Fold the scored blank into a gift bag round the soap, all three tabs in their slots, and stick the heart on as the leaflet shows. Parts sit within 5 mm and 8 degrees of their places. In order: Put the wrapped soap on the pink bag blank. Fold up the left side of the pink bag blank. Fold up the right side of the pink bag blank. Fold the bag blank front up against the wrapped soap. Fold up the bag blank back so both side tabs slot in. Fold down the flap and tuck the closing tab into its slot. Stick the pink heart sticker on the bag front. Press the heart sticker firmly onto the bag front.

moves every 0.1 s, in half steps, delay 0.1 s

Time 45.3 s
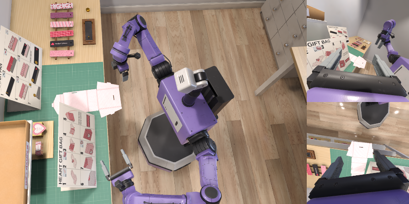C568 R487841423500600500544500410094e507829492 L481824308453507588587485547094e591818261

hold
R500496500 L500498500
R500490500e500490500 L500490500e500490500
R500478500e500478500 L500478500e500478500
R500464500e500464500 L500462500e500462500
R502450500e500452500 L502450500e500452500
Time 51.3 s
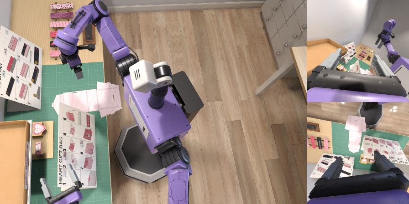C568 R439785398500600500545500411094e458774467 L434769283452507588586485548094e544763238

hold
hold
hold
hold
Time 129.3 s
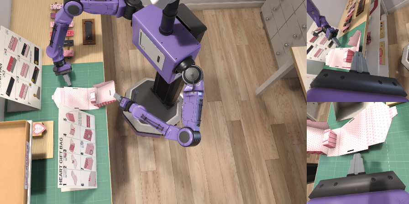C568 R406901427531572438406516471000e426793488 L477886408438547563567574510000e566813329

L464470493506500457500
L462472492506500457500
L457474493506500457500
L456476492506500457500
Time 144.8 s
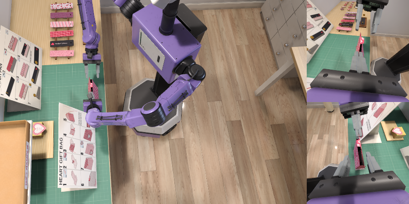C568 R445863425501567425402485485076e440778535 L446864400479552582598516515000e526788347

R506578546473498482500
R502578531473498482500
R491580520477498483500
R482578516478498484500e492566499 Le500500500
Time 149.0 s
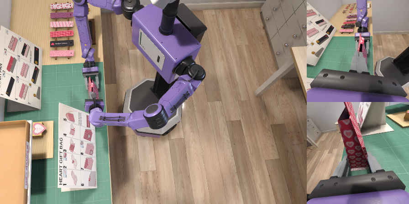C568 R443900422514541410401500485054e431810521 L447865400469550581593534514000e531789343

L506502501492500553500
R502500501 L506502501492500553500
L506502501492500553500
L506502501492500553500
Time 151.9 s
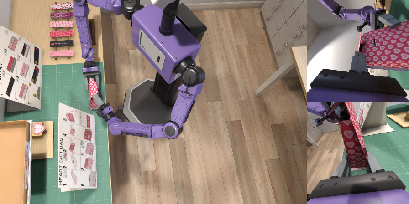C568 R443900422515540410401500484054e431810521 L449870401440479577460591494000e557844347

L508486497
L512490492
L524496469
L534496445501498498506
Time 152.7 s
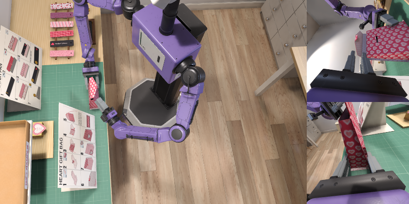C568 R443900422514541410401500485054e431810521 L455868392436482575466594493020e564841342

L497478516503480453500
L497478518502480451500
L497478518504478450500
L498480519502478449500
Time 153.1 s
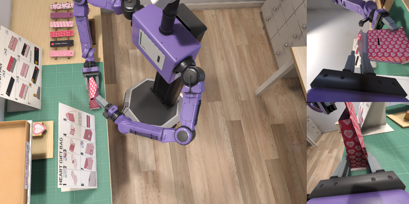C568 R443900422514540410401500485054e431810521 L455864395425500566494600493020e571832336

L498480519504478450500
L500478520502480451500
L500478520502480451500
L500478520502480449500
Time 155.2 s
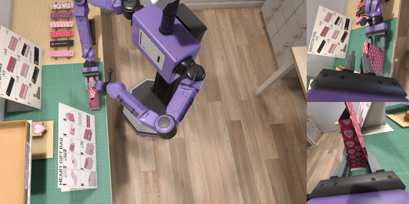C568 R443900422514541410401500485054e431810521 L446860413433561541570571510020e540797336

L502554501503500484500
L508556501502500486500
L512552503
L514546502501500498500
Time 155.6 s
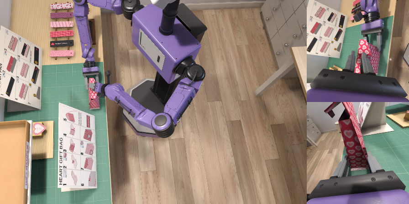C568 R443900422514541410401500485054e431810521 L447868413437566542575565511020e538798338

L514538502500500504500
L511532500498500510500
L507528499498500510500
L503522499499500508500
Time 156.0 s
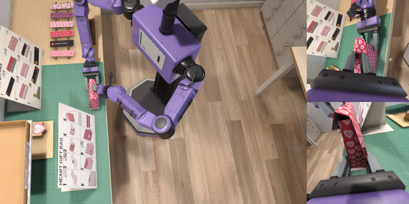C568 R443900422514541410401499485054e431810521 L449873413436564542573567510021e539803337

hold
hold
hold
hold
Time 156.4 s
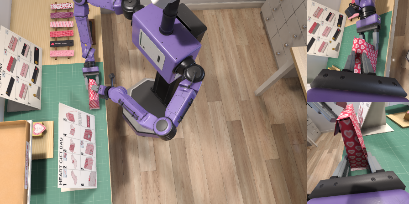C568 R443900422513541410401499485054e431810521 L449874413433562542571570510021e541808336

L501502498500500500500
L500498500499500502500
L500494500498500504500
L500490500498500504500
hold
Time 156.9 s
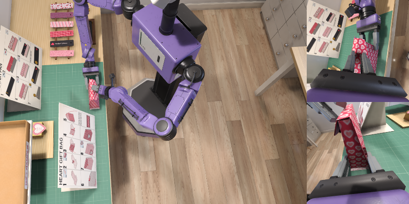C568 R443900422514541410401499485054e431810521 L449874413433561542570571510020e542809336

L500494500498500504500
L498500499499500513500
L496502500497500523500
L494504498498500521500
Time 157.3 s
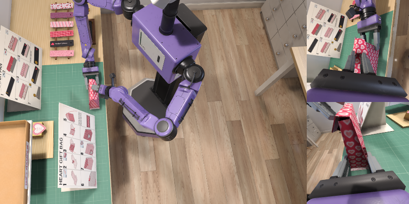C568 R443900422514541410401500485054e431810521 L449873413431559541567573509020e544812336

L494504498
L493502497
L492504499
L492504499
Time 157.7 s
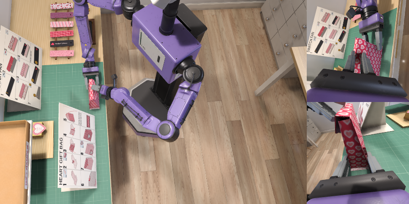C568 R443900422514541410401500485054e431810521 L448873413426554541562578508020e546816336

L494504499
L492504499
L492504499
hold
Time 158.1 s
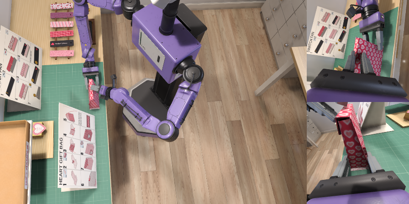C568 R443900422514541410401500485054e431810521 L447874413426554541561578508020e545816336

hold
hold
L500500500
hold
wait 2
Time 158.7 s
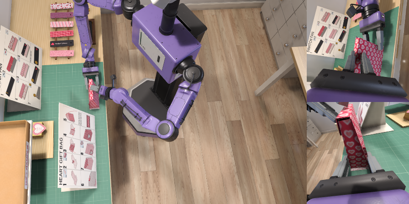C568 R443900422513541410401500485054e431810521 L447874413426554541562578508020e545816336

L500500500
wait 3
R502500501500500500526 L500500500500500500510
hold
hold
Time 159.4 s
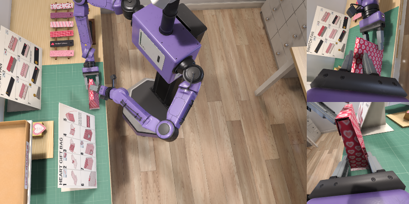C568 R443900422514541410401500485080e431810521 L447874413426554541562578508030e545816336

hold
hold
R497492516 L514490493
R492480544 L534478482
R483470565498502499500 L551466472504498500500
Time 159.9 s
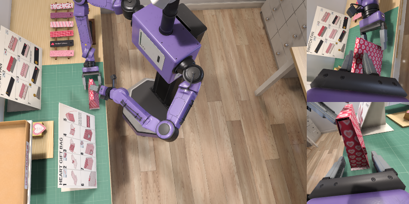C568 R443899424513541410401500485080e432809523 L448873412426554541562578508030e547816335

R477466573497506497500 L559460469511498496500
R464470559493514491500 L552462470520496489500
R447478538490524483500 L540468473531494483500
R432484517487534475500 L526474474540492478500
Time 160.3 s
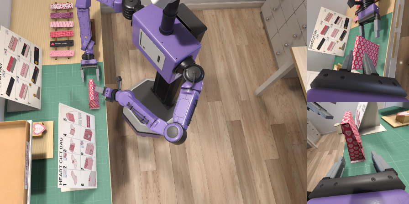C568 R439895433511539408401502489080e435805531 L456868408427553543563576513030e554812331

R421490506484540471500 L521478476544492473500
R420490498482542471500 L517476477546492474500
R422488495480542470500 L517476477546492474500
R424486489480540470500 L517474477546492474500
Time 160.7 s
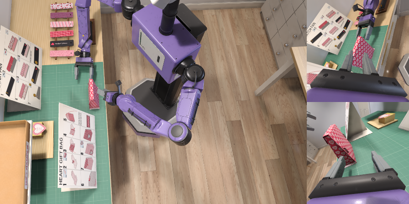C568 R428893434497531405402517508080e436806533 L460864404432552552572562532030e558803329

R426484484479540467500 L517474475547490472500
R431484477479538467500 L516474472547490472500
R436482471478538465500 L517476470547490472500
R444478463478536465500 L516476472546492474500
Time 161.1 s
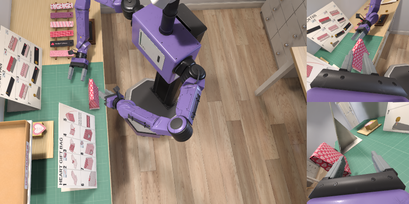C568 R415890431480521404411538527080e435810530 L463860400436546562577539551030e554783332

R450474455477534462460 L517474475544492473500
R458470450478532460460 L517474475544492473500
R465466444479528458460 L517474475547492472500
R471466446480524456483 L517474475547492472500
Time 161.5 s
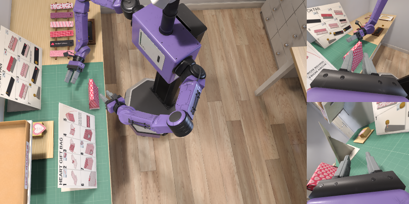C568 R409887425469516406424556534039e434811527 L465856397439540568578518560030e553777334

R475462448478520454500 L517474475547492472500
R476464455479518452500 L517474475546492474500
R476464464479516452500 L517474475546492474500
R472468473480514450500 L517472475546492474500
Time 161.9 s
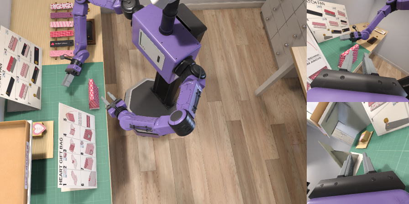C568 R404881416462514409448578534030e433812524 L468852392441529575576488564030e555775334

R464474482480514450500 L516474472546492474500
R454482487480514450500 L516472472546492474500
R442492488481516453500 L515474474546492474500
R431502483480520455500 L516472472546490474500e520506493
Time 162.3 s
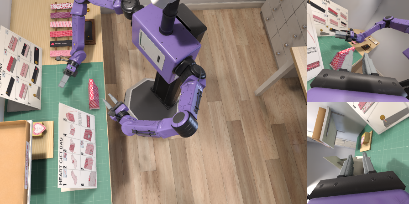C568 R398877413459515410472592528030e432811523 L470848388441519578569462561030e558776333

R421512477480522456500 L514474471546490474500
R413518469477526457500 L514472471546490474500
R408524461477528457500 L514472471546492474500
R424522463480524465500 L514474471548492475500
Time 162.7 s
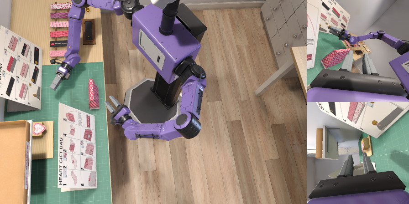C568 R387879410453515413494598520030e431813518 L472844384439510579561442554030e561776332

R450514474 L515474470548492475500
L512478477539494480500
L509484484525496487500
hold
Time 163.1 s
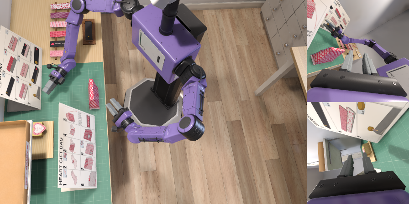C568 R379882406448515416508599513030e430817511 L474841380436499577550423540030e565779330

R499502502
L500500500
hold
hold
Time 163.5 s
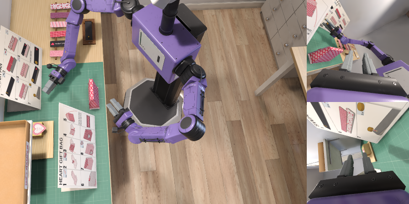C568 R379882406448515416508599513030e430817511 L475840380436498577548421538030e566779330

B500500506
B500500521
R501500498 B500500541
R502498495 L503500497 B500500555
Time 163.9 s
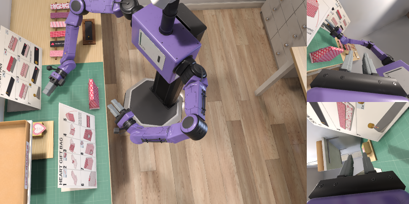C568 R382882398452515414508599513030e427817505 L479840376432498573546421541030e573779331

R504498493 B500500557
B500500548
B500500530
hold
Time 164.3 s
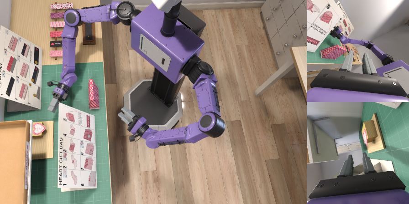C568 R392882376463516408505599515030e423817490 L491840367423497564541421546030e587779334

R496502507 L495500504
hold
hold
L501500498
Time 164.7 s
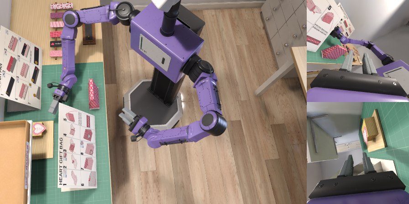C568 R392882375464515408506599514030e422817488 L491840367423498564541421547030e590779335

hold
hold
hold
hold
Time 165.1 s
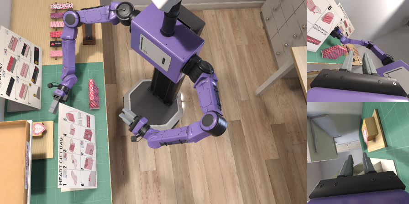C568 R392882375464515408505599514030e422817488 L491840367423498564541421546030e590779335

hold
hold
hold
hold
R493520486
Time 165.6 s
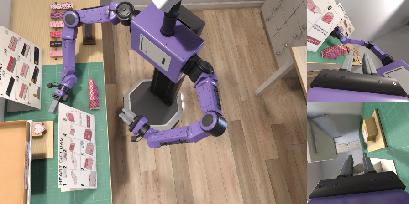C568 R392882375464516408505599515030e422817488 L491840367423498564541421546030e590779335

R488542471
R482560454
R478564450
R473552446
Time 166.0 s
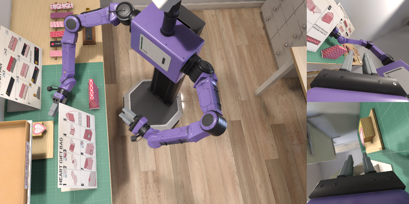C568 R390889370464515408506599514030e424822480 L491840367423498564541421546030e590779335

R470538444
R467524444
R469514446
R471510449
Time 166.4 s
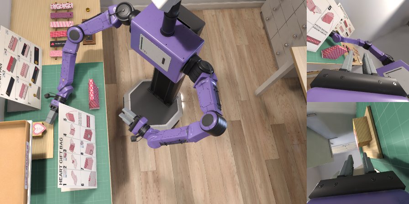C568 R385894362464515408505599514030e428828468 L491840367423498564541421547030e590779335

R474508456
R481506468
hold
hold
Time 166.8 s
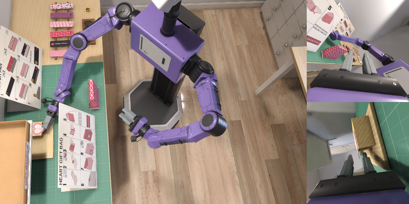C568 R382895356464515408505599514030e431830462 L491840367423498564541421546030e590779335

hold
hold
hold
R500496500500500500470
R500494500
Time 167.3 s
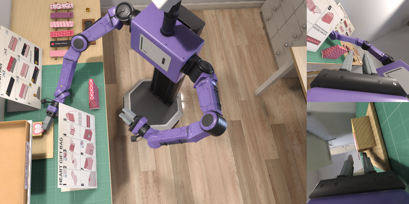C568 R382895356464515408505599514030e432830460 L491840367423498564541421546030e590779335

R500492500
R499490502
R500494500
hold
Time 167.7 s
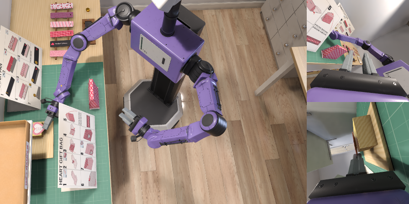C568 R382894356464515408506599514001e432830461 L491840367423498564541421546030e590779335

hold
R500496500
R506484502
R511470502
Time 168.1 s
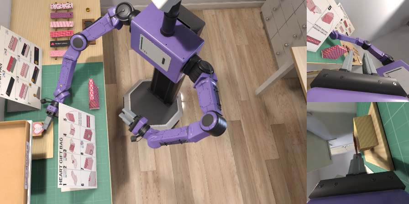C568 R382894355464516408505599515001e431829462 L491840367423498564541421546030e590779335

R513458502
R515456503
R512464501
hold
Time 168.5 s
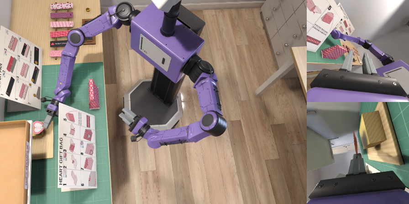C568 R383888356464516408506599515001e428826465 L491840367423498564541421546030e590779335

hold
hold
hold
R517476533493488507500 L481500535
R536452565486478514500 L461500573
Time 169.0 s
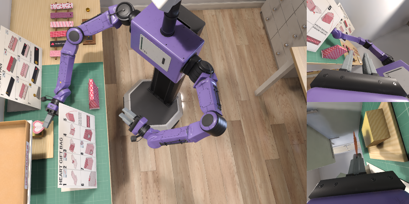C568 R384886356464516408505599515001e427824467 L491840367423498564541421546030e590779335

R551430597479468520500 L443500606
R559422609476464522500 L439502616499500497500
R563418612474462524500 L454500590
R569422609474460524500
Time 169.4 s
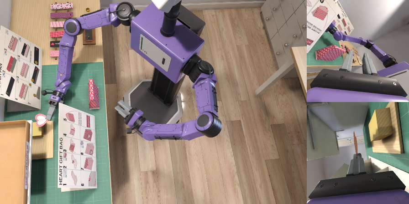C568 R390878367474506403496600507001e423819480 L484840379423498564541421546030e583781335

R573422607473460525500 L492500519
R579426605473460525500
R583428603473460525500
R588434599474460524500
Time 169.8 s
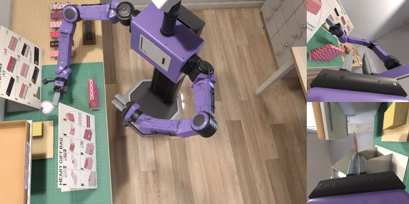C568 R400867383494491401483598492001e422813495 L481840385423498564540421546030e580782335

R597438589477458523500
R607440574480456523500
R617436552488454521500
R623432532496454521500
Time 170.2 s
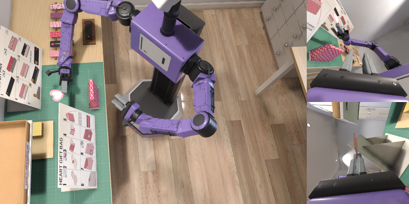C568 R414857397516480403475594476001e424809507 L480840386423498564540421546030e580782335

R625436518502454523500
R625448514504456527500
R626464512502456530500
R628478511501458532500
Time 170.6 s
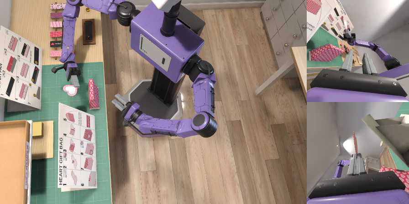C568 R432847402540482410471590469001e426804514 L481840386423498564540421546030e580782335

R631488508498458532500
R633496510498458532500
R635502511498458532500
R628506511498460532500
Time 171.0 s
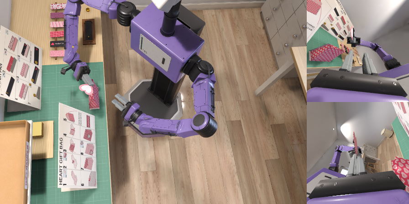C568 R452845403560490421464585461001e426802515 L481840386423498564540421546030e580782335

R594506507499470523500
R555504503
hold
hold
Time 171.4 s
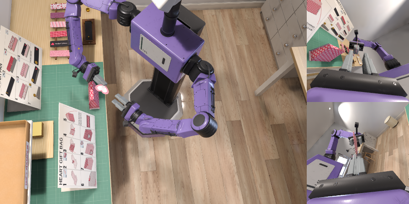C568 R468845404574498433460579454001e425801512 L481840386423498564540421546030e580782335

R502500501
hold
L499500502
L485498512
L471498522e469502503
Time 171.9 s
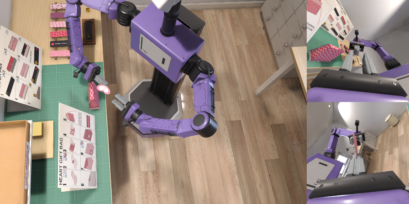C568 R469845404575499434460579454001e425801512 L480840386423498564540421546030e580782335

L461498529
L459498533500498500500
L459498533
L464498529
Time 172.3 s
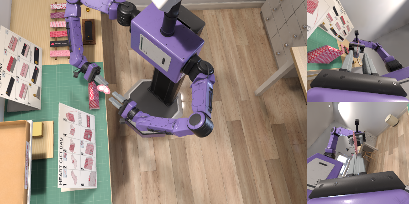C568 R469845404575499434460579454001e425801512 L476840389423498564540421546030e575782335

L476500522
hold
hold
L499500502
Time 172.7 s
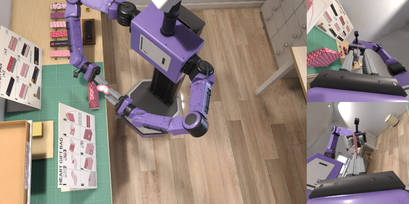C568 R469845404575499433460579454001e425801512 L471840393422498563540421547030e571784336

hold
L500498500500500500470
hold
hold
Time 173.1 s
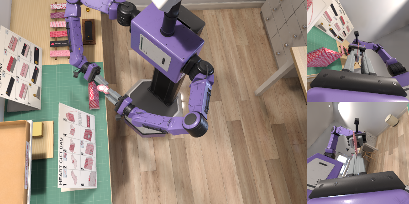C568 R469845404575499433460579454001e425801512 L471840393422498563540421547000e571784336

hold
hold
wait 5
R502500501500500500529
hold
